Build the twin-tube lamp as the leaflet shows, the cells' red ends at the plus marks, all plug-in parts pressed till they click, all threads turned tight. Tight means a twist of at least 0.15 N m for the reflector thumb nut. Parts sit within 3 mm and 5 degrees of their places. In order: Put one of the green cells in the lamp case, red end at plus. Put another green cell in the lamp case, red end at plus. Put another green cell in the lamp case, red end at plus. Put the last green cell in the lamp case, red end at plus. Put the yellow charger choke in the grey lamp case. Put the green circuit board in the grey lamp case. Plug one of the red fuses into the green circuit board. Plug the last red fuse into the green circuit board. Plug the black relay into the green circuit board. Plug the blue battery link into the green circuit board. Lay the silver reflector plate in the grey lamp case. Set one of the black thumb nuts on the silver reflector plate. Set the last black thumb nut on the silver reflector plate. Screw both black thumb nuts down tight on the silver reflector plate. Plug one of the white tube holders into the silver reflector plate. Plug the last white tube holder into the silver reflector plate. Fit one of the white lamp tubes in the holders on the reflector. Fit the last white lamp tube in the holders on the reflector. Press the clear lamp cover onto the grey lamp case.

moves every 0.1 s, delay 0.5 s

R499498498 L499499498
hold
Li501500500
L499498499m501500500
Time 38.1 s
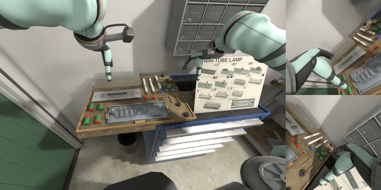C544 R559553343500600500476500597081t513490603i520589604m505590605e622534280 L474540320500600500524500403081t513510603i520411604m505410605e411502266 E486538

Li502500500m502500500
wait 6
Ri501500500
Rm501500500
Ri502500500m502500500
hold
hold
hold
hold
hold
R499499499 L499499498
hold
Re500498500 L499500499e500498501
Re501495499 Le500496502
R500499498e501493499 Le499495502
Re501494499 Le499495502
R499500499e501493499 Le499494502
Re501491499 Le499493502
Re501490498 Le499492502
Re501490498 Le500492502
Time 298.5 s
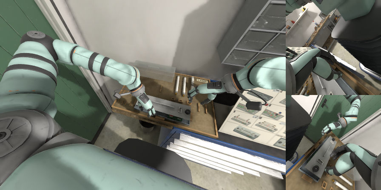C554 R559581301500600500408500540032t512517604i520562605m505562605e628519241 L505602299500600500422500562032t513483604i520438605m505438605e419535322 E518552

R499499499e500512499 Le498509500
R499499499e500510500 Le499507501
Re501509501 L500500499
hold
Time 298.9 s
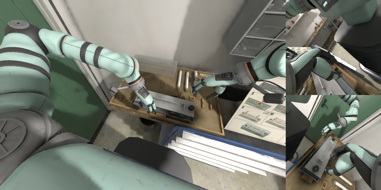C555 R559571299500600500408500540032t512517604i520562605m505562605e627515237 L504592296500600500421500562032t513483604i520438605m505438605e417529320 E518552

Re500504501 Le500504501
L499500499
hold
hold
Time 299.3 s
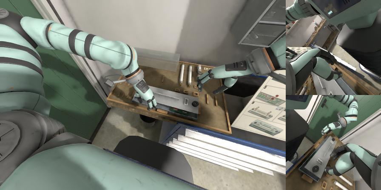C557 R558563296500600500408500540032t512517604i520562605m505562605e627512233 L503584293500600500421500562032t513483604i520438605m505438605e416524317 E518552

hold
hold
B500499500
B500491500
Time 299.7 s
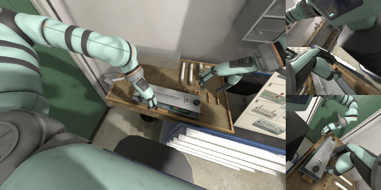C557 R557561295500600500408500540032t512517604i520562605m505562605e626511232 L502582293500600500421500562032t513483604i520438605m505438605e415522316 E518552

R500500499 B500479501
B500467501
B500456501
B500447501
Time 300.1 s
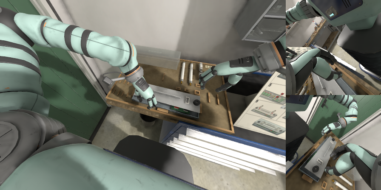C557 R557561295500600500408500540032t512517604i520562605m505562605e627511232 L502582293500600500421500562032t513483604i520438605m505438605e415523316 E518552

B500441501
B500438502
B500439502
B500443501
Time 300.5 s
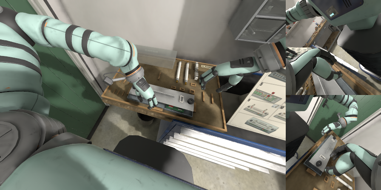C557 R559561295500600500408500540032t512517604i520562605m505562605e629511231 L504582292500600500422501562032t513483604i520438605m505438605e418522316 E518552

B500448501
B500456501
B500467501
B500480500
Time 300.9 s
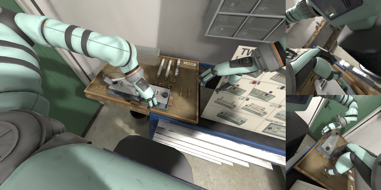C557 R557561295500600500408500540032t512517604i520562605m505562605e626511233 L502582293500600500421500562032t513483604i520438605m505438605e414523316 E518552

hold
hold
hold
hold
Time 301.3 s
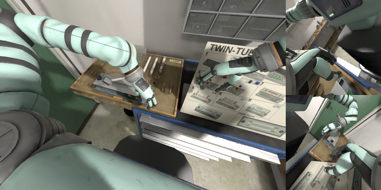C557 R557561295499600500408499540032t512517604i520562605m505562605e624511234 L502582293500600500421500562032t513483604i520438605m505438605e413523317 E518552

hold
hold
hold
hold
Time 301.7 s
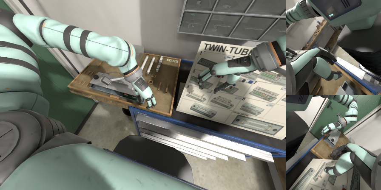C557 R557561295500600500408500540032t512517604i520562605m505562605e627511233 L502582293500600500421501562032t513483604i520438605m505438605e415523316 E518552

hold
L504495518500497501500t500499500
L512493537501495502500t500499500i500501500m500501500
L515495544501494502500t500499500
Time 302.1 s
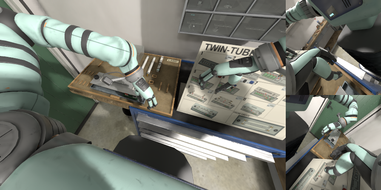C557 R557561295500600500408500540032t512517604i520562605m505562605e626511233 L502582293500600500421500562032t513483604i520438605m505438605e415523316 E518552

L515497545501493502500t500501500
L515498546502493502500t500501500e516500507
L514499545502493502500
L514499545502493502500
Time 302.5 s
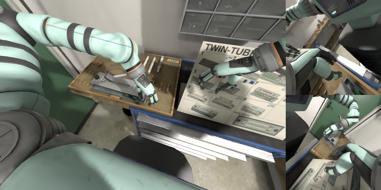C557 R557561295500600500408500540032t512517604i520562605m505562605e627511233 L505581301498600500419499559031t513482604i520438605m505438605e418523317 E518552

L514499545503492502500
L514499545503492502500
L514499545502493502500e528504507
L514499545502493502500e530505506
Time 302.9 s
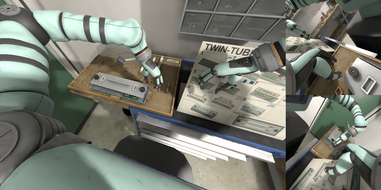C557 R557561295500600500408500540032t512517604i520562605m505562605e626511232 L511580321495600500414495550031t513483604i520439605m505439605e425524320 E518552

L514500544503493501500e531510506
L512508538503494501500e529520506
L510516531503495501500e527525505
L506518520e519522503
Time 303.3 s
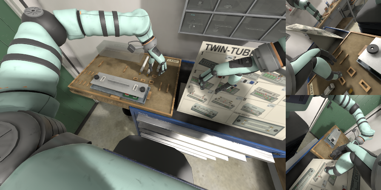C557 R557561295500600500408500540032t512517604i520562605m505562605e626511232 L518581342491600501409492541031t513483604i520439605m505439605e436526324 E518552

L502516509502498500500e508517501
L499511502
L499504499501500500500
hold
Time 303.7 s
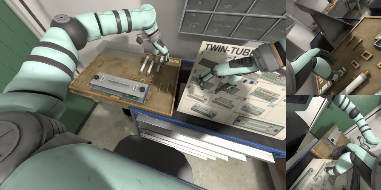C557 R557561295500600500408500540032t512517604i520562605m505562605e626511232 L523584359489599503406489532031t513483604i520439605m505439605e448534326 E518552

hold
hold
L499499499
L499499499
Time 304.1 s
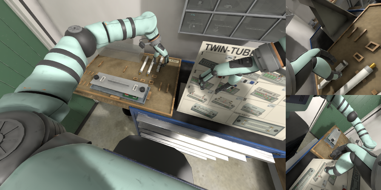C557 R557561295500600500408500540032t512517604i520562605m505562605e626511232 L524590362489599504406488531031t513483604i520439605m505439605e450538326 E518552

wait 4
L500498498
hold
hold
hold
L500505499t500495500i500504500m500504500
L501511498499500500500
